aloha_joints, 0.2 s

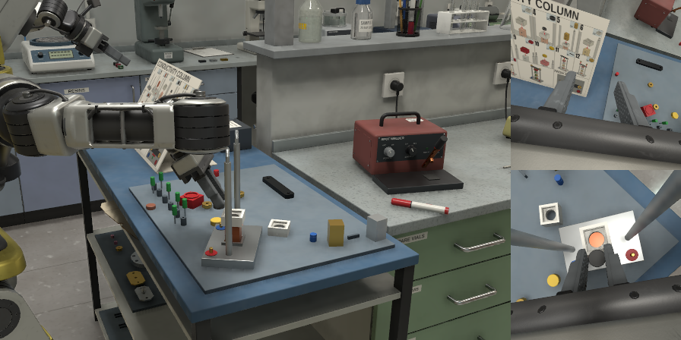R joints 100 60 -108 135 -120 97 123, 384 -285 127, 35 -39 -85, -74 -67 0, 23. L joints 128 72 -100 129 -104 68 52, 460 241 343, 78 -13 -62, -17 -98 0, 54. Torso joints 432. Base. Camera -296 -1194 607, 61 71 -34, 76 -65 0
[2.234, 1.257, -1.749, 2.257, -1.820, 1.194, 0.915, 0.49, 1.741, 1.045, -1.888, 2.349, -2.098, 1.696, 2.139, 0.21, 0.432, 0.000, 0.000, 0.000]

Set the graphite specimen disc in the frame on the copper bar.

[2.234, 1.256, -1.749, 2.258, -1.820, 1.194, 0.915, 0.49, 1.742, 1.062, -1.889, 2.335, -2.105, 1.683, 2.110, 0.17, 0.432, 0.000, 0.000, 0.000]
